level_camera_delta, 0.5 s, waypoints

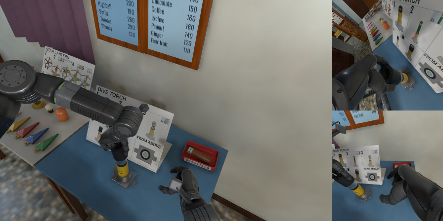R 49 587 306, -59 71 40, 56 0 83, 36, tips 15 11 124, 15 82 126, 7 43 74, -10 40 66, -21 40 59. L -138 607 434, 12 99 -7, 86 -14 -48, 51, tips 14 -13 124, 23 -79 126, 7 -80 126, -10 -43 56, -22 -42 51. Base. Camera 819, 5 67 74, 100 -7 0

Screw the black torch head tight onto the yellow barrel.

R500501500500500500500t500499500i500500500m500500500l500500500 L502512499504500507485t502477496i499511499m500512498r500501500l500500500 B500500500
